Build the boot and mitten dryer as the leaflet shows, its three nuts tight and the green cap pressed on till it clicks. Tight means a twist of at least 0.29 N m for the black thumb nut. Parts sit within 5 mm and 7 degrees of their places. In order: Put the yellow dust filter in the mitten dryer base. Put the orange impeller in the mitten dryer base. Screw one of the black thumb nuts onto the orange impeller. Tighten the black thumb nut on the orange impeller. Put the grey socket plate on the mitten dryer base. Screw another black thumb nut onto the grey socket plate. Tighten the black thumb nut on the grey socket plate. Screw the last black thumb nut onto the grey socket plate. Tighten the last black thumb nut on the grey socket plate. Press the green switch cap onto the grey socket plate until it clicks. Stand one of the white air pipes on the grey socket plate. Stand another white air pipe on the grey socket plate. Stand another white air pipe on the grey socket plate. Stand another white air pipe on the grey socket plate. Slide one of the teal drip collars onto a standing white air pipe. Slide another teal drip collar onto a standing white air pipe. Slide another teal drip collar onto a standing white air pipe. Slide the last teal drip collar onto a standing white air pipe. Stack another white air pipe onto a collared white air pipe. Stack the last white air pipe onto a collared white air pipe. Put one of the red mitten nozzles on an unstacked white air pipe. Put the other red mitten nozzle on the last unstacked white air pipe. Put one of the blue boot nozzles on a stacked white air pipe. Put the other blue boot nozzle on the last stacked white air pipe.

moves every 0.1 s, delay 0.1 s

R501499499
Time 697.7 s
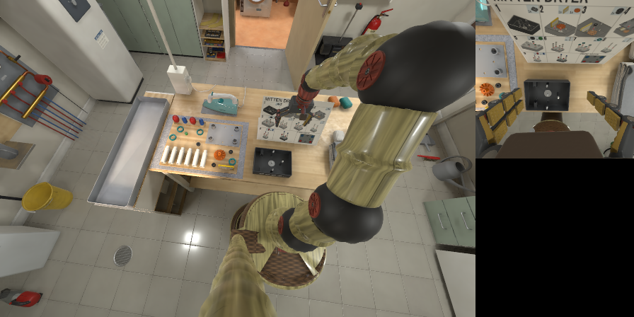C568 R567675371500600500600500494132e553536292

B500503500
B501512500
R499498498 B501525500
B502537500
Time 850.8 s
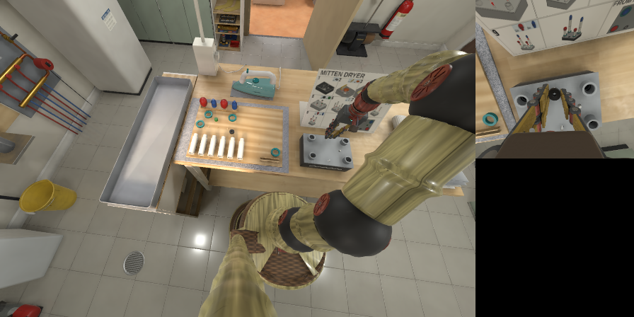C568 R615671353500600500597500476025e569537283

R499498499500480499500
R499498499500480499500
R499498499500480500500
R499498499500479500500
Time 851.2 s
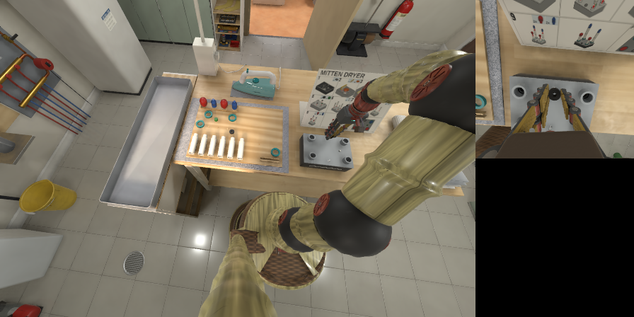C568 R615671353500600500600500504025e569537283

R500498499500479500500
R499498499501480500500
R499498499501480500500
R499497499500480500500
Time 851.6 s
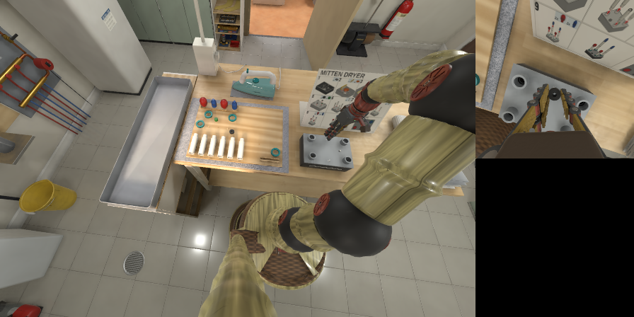C568 R615671353500600500595500532025e569537283

R499497499500480500500
R499498499500481500500
R499499499500487499500
hold
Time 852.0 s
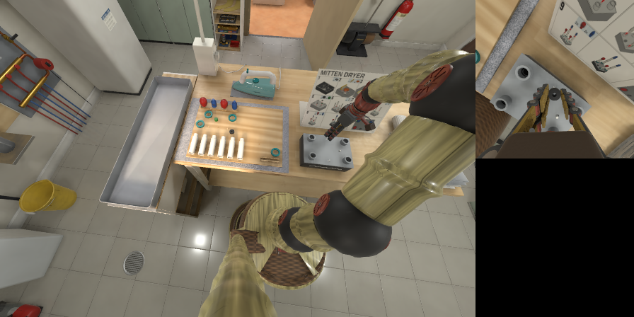C568 R615670353500600500581500559025e569537283

R499498499
hold
hold
hold
R499498499500492500500
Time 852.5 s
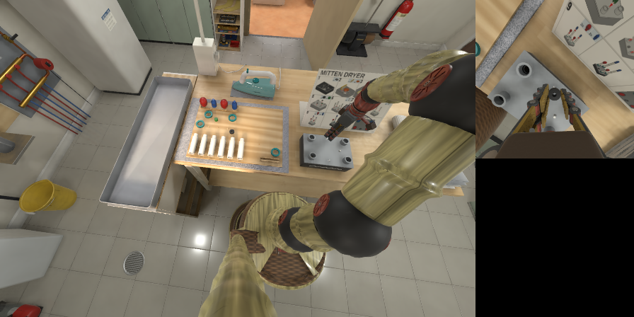C568 R615670353500600500579499561025e569537283

R499498499500484500500
R499498499500480500500
R499498499500480500500
R499498499500480500500
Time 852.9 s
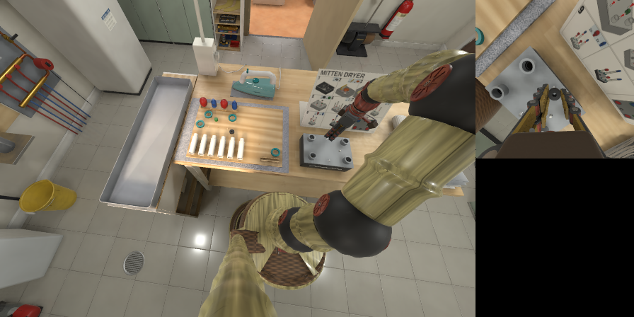C568 R615670353500600500565500576025e569537283

R499497499500479500500
R500497499500479500500
R500498499501480500500
R499498499501480500500
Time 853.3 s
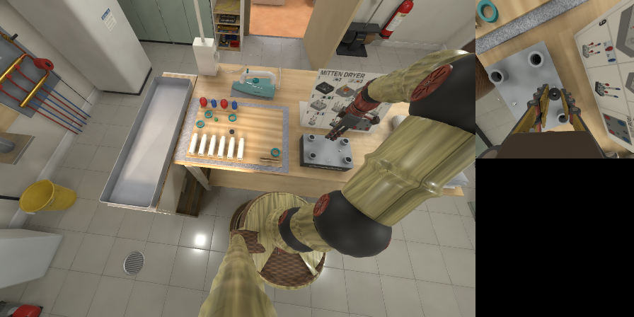C568 R615670353500600500541500591025e569537283

R499498499500480500500
R499497499500480500500
R499498499500481500500
R499497499500482500500
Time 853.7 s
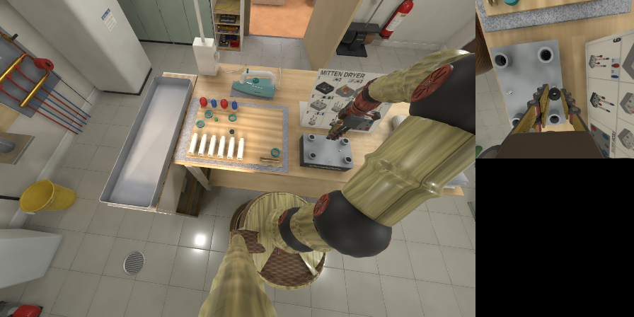C568 R615670353500600500517500599025e569537283

R499498499500484499500
R499500499500487499500
R499503499500492500500
R499503499500496500500
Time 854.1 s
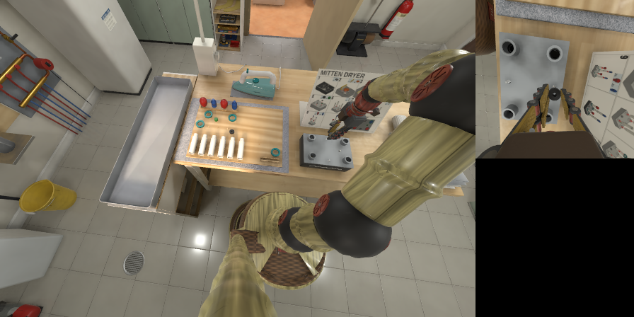C568 R615670353500600500493500600025e569537283

R500502499
R499500499
hold
R499499499
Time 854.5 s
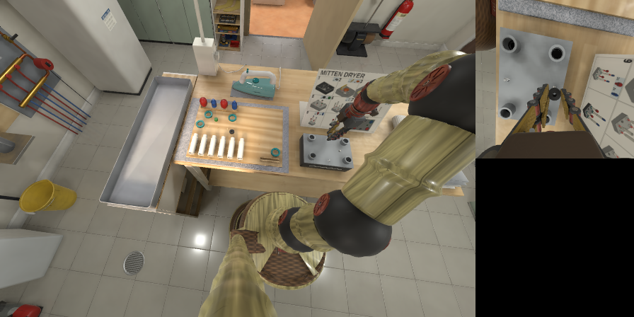C568 R615671353500600500491500600025e569537284

hold
hold
R499498499
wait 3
R499498498
hold
hold
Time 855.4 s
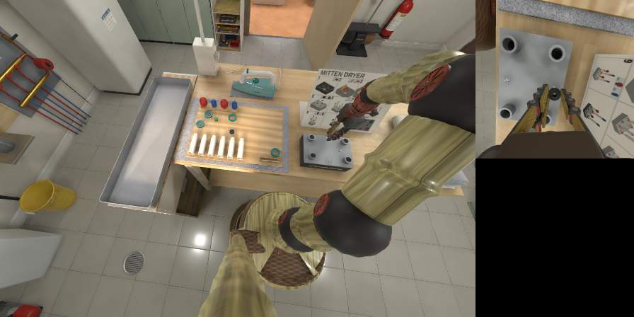C568 R615671353500600500491500600025e569537283

hold
R499504499
R499509499
R499512499
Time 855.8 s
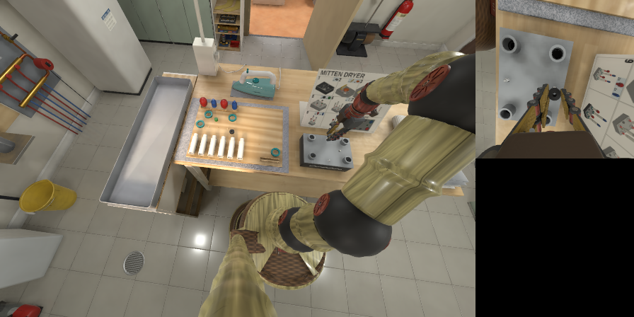C568 R615673353500600500491500600025e570538285

R499510499
hold
R499504498
hold
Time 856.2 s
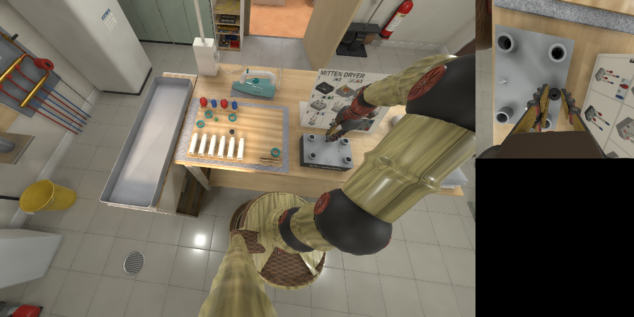C568 R615675354501600501491499600025e571539286

hold
R499504499500522501500
R499504499500544501500
R499504499500556500500
R499504499500557500500
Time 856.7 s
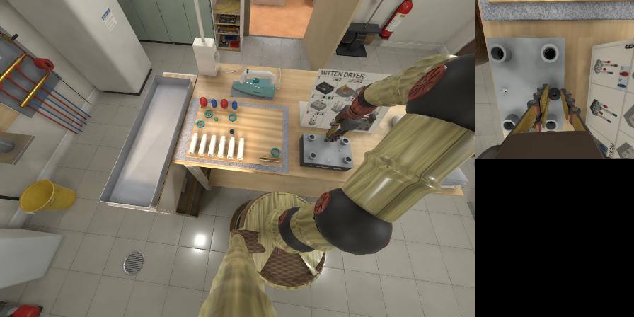C568 R615675354500600501528499596025e571539286

R499504499500558500500
R499504499500559501500
R500504499500558501500
R500504499500558500500
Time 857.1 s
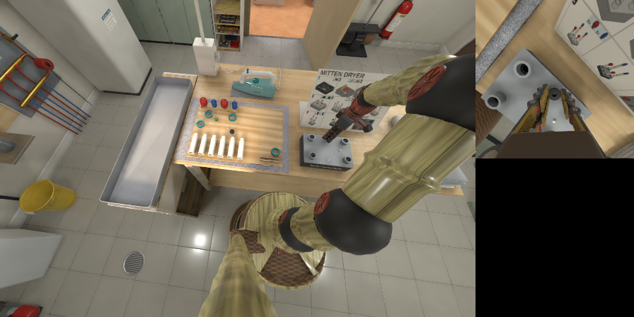C568 R615675354500600501588500547025e571539286

R500503498500558500500
R500501498500558500500
R500498498500557500500
R500498498500557500500
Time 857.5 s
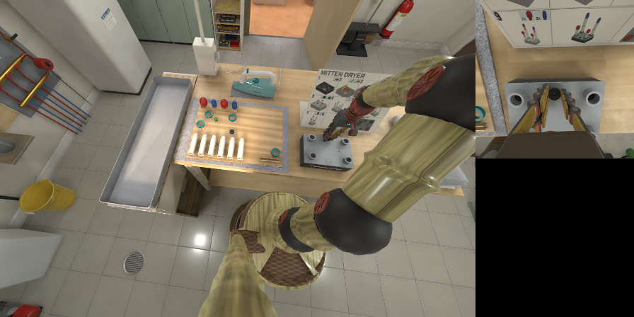C568 R615676353500600500595500469025e571539286

R500498498500557500500
R500498499500557500500
R500498499500557500500
R500498499501558500500
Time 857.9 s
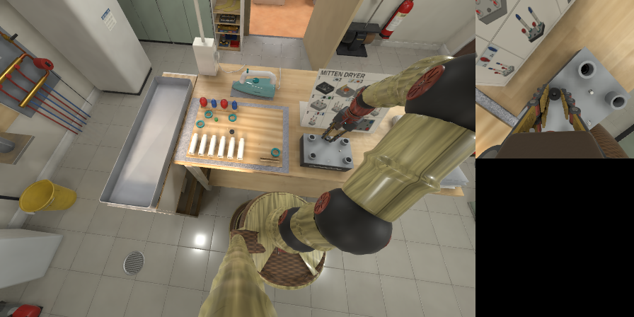C568 R615677353500600500545500411025e571539286

R500498499501558500500
R500498499501557501500
R500498499501557500500
R500497500500557500500
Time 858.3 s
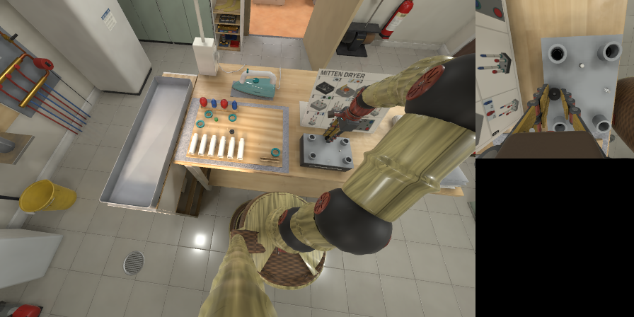C568 R615677353500600500477500403025e571539286

R501497500500557500500
R501497500501557500500
R501497500500558500500
R501497500500558500500
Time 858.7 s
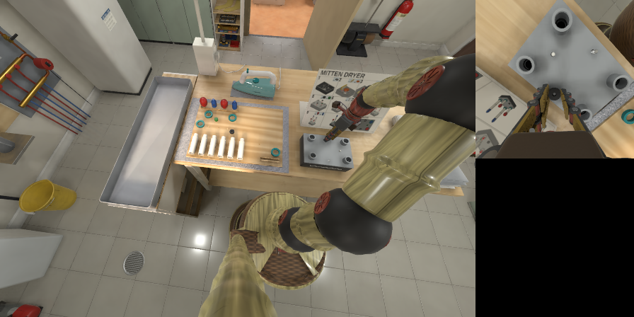C568 R615677353500600500410500457025e571539286

R501497499500557500500
R501497499500553500500
R501497499500535500500
R501497499500515500500
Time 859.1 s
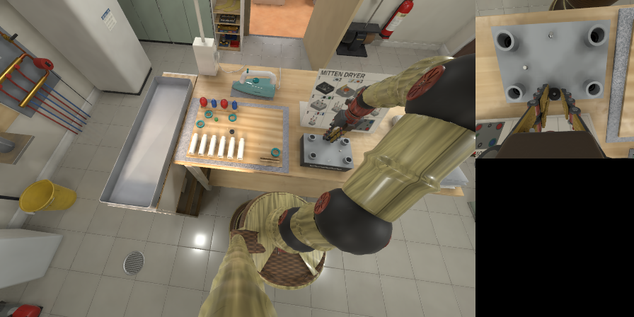C568 R615677353500600500405500531025e571539285

Re502497504
hold
hold
hold
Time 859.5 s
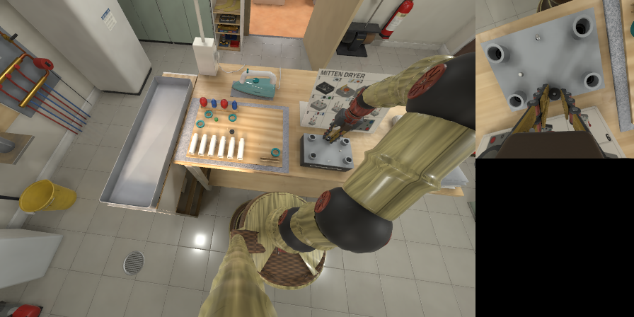C568 R615677353500600500407500536025e571539286

R500497499500499500511
hold
hold
hold
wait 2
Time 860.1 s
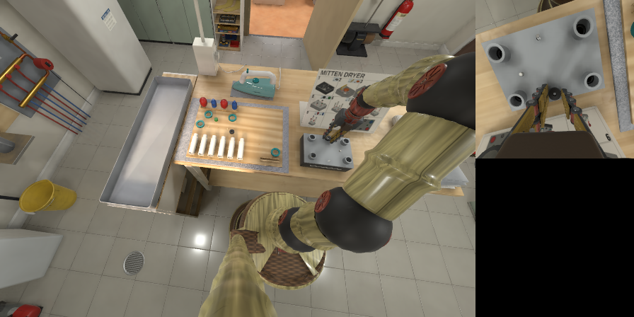C568 R615676353500600500407500536035e571539286

R499499499500488500500
R499499499500466500500
R499498499501448500500
R499498499501440499500
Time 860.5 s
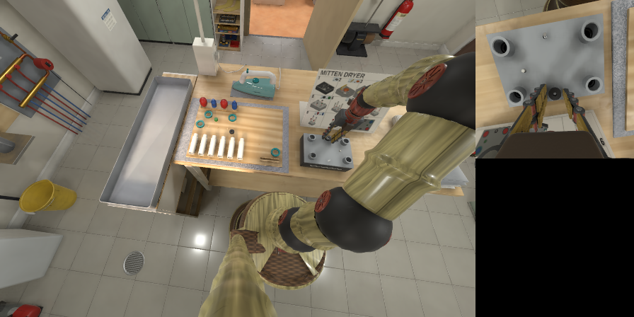C568 R615677353500600500400500507036e571539286

R499498499500440499500
R499499499500440499500
R499498499500440500500
R499498499500440500500
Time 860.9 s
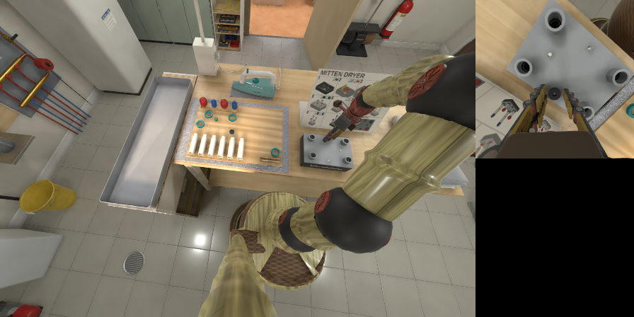C568 R615676353500600500421501439036e571539286

R499498499500440500500
R499499499500440500500
R500499499500440500500
R500498499500440500500
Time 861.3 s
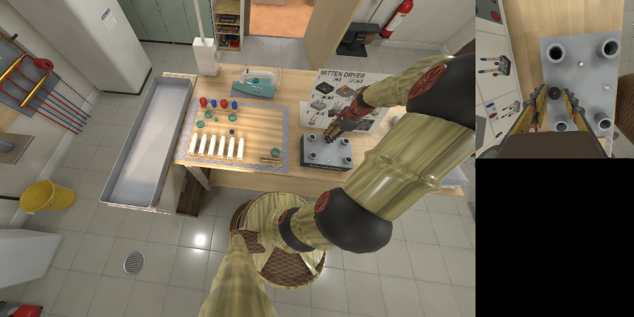C568 R615676353500600500503500400036e571539286

R499498499500440499500
R499498499500440499500
R499498499500439500500
R499498499500440500500
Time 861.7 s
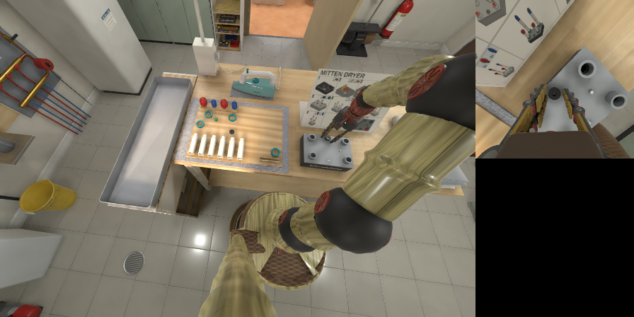C568 R615676353500600500569500427036e571539286

R499499499501440500500
R499499499501440500500
R499498499500440499500
R499498499500440499500
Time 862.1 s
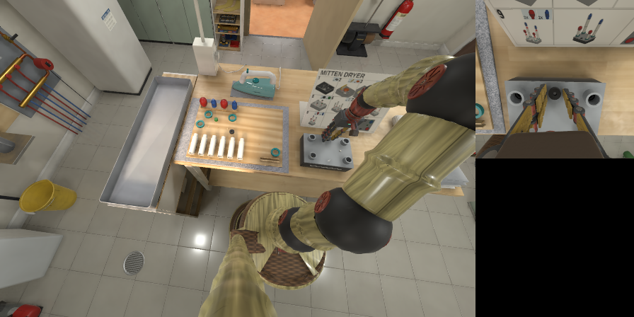C568 R615676353499600501599500513036e571539286

R499498499500440499500
R499499499500440500500
R499498499500440500500
R499498499500440500500
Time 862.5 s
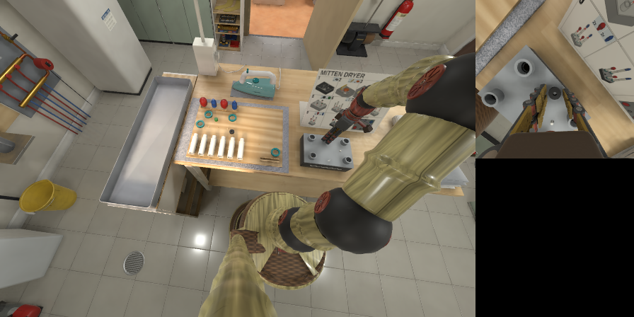C568 R615676353500600500557500582036e571539286

R500498499501440500500
R499499499501440500500
R499499499500440499500
R499498499500440499500
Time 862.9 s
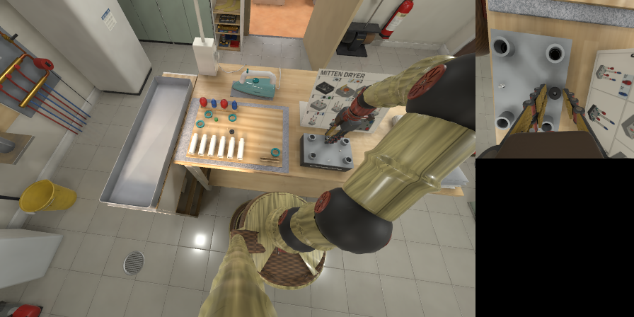C568 R615677353499600501477499597036e571539286

R499498499500452500500
R499498499500474500500
hold
hold
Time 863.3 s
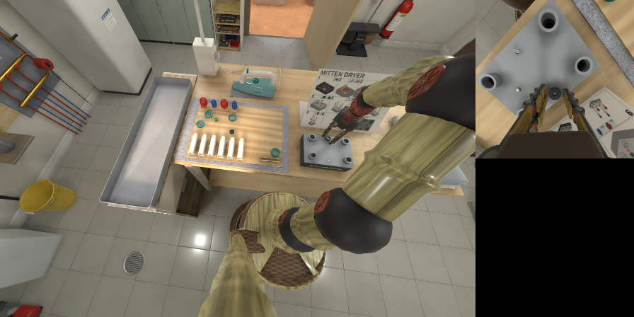C568 R615676353500600500430500571036e571539286

R499498499501501500464
hold
hold
hold
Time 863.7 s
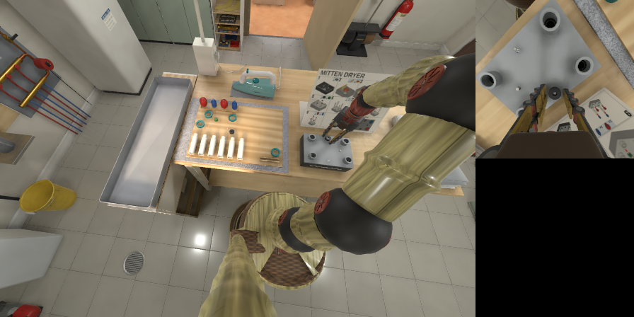C568 R615676353500600501430499572036e571539286

hold
hold
hold
hold
